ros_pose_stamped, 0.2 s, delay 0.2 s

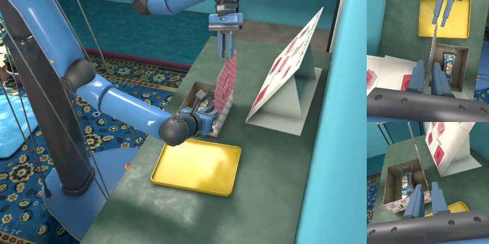R 556 -137 148, 24 87 -42, 96 -27 0, 18. L 573 15 270, 11 -44 -89, -98 10 -17, 18. Base. Camera 764 -1058 956, -23 71 -66, 96 26 -5
right_pose: {position: {x: 0.5565, y: -0.1367, z: 0.1477}, orientation: {x: -0.672, y: -0.511, z: -0.426, w: 0.326}}
right_gripper: {position: 0.0183}
left_pose: {position: {x: 0.5734, y: 0.0149, z: 0.2697}, orientation: {x: 0.638, y: -0.734, z: 0.206, w: 0.105}}
left_gripper: {position: 0.0183}
base: {forward: 0.0000, left: 0.0000, turn_left: 0.000}

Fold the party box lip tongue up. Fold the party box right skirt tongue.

right_pose: {position: {x: 0.5578, y: -0.1296, z: 0.1479}, orientation: {x: -0.672, y: -0.510, z: -0.427, w: 0.326}}
right_gripper: {position: 0.0003}
left_pose: {position: {x: 0.5739, y: 0.0150, z: 0.2627}, orientation: {x: 0.638, y: -0.734, z: 0.206, w: 0.105}}
left_gripper: {position: 0.0003}
base: {forward: 0.0000, left: -0.0002, turn_left: 0.000}
